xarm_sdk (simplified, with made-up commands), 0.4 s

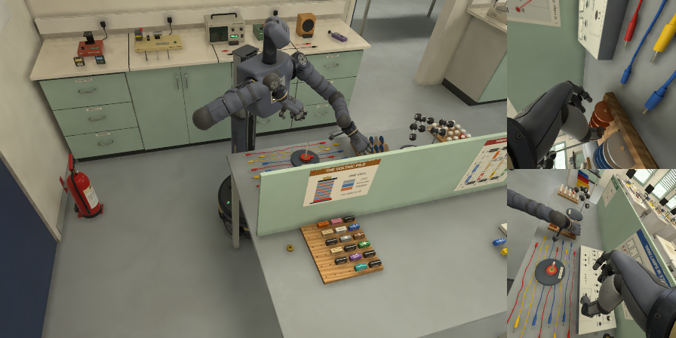R 358 -210 349, -6 9 -99, 84 54 0, 40, tips 15 9 116, 15 85 117, 7 43 74, -10 40 66, -22 39 60. L 629 142 63, 47 52 -72, -74 67 0, 38, tips 15 -10 124, 15 -83 125, 6 -43 74, -10 -40 66, -22 -39 60. Base. Camera 1008 -1283 1238, -45 56 -70, 76 65 3
right.set_servo_cartesian([358.4, -210.0, 349.3, -179.9, -6.4, 122.8])
right.set_gripper_position(355)
right.move_thumb(14.6, 9.1, 116.0)
right.move_index(15.2, 84.8, 117.0)
right.move_middle(6.6, 43.5, 74.5)
right.move_ring(-10.0, 40.0, 66.3)
right.move_little(-21.7, 38.9, 59.7)
left.set_servo_cartesian([629.1, 142.3, 63.3, -179.9, 44.3, -132.2])
left.set_gripper_position(335)
left.move_thumb(14.8, -10.4, 124.1)
left.move_index(15.3, -83.1, 125.1)
left.move_middle(6.0, -43.4, 74.2)
left.move_ring(-9.8, -40.0, 66.1)
left.move_little(-21.7, -39.0, 59.7)
base.move(0.0, 0.0, 0.0)

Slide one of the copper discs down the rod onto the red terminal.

right.set_servo_cartesian([358.4, -209.7, 349.4, -179.9, -6.4, 122.8])
right.move_thumb(14.7, 9.1, 116.0)
right.move_index(15.1, 85.5, 117.5)
right.move_middle(6.6, 43.5, 74.6)
right.move_ring(-10.1, 39.9, 66.2)
right.move_little(-21.3, 39.3, 59.3)
left.set_servo_cartesian([627.4, 140.9, 39.9, -179.9, 44.3, -132.2])
left.set_gripper_position(275)
left.move_thumb(14.8, -15.9, 124.1)
left.move_index(15.3, -78.1, 125.1)
left.move_middle(6.0, -43.4, 74.3)
left.move_ring(-9.9, -40.0, 66.5)
left.move_little(-21.5, -39.0, 59.6)
